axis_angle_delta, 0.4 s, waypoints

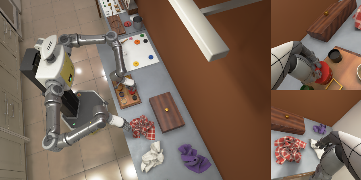R 576 -458 1116, 0 0 -100, 97 -26 0, 104, tips 9 -10 133, 25 112 135, 7 113 135, -11 113 131. L 636 -80 921, 6 -1 -100, -100 5 -6, 5, tips 17 -42 133, 26 -63 135, 7 -63 135, -11 -47 60. Base. Camera 723 -833 2366, -3 46 -89, 100 1 -3

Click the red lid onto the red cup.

right position: 0.0 0.0 0.0
left position: 0.0 0.0 0.0; rotation: 0.11 0.12 0.99 0.5; gripper: 0.9; thumb: 0.0 0.2 0.0; index: 0.0 -0.2 0.0; middle: 0.0 -0.2 0.0; ring: 0.0 0.0 0.0
base: 0.0 0.0 0.0
